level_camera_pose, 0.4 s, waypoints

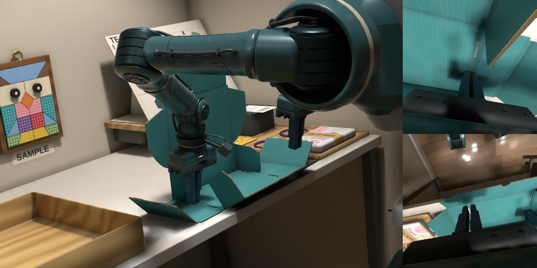R 174 395 1465, -14 98 12, -66 0 -75, 6. L -76 477 1397, -10 99 9, -69 0 -73, 4. Base. Camera 1273, -3 23 97, 99 12 0
R543599616486598512434500425006 L481619599490599509431500427004 B500500500

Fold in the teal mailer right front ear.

R550608606474594520434497425000 L482622599491599510430501428003 B499500500
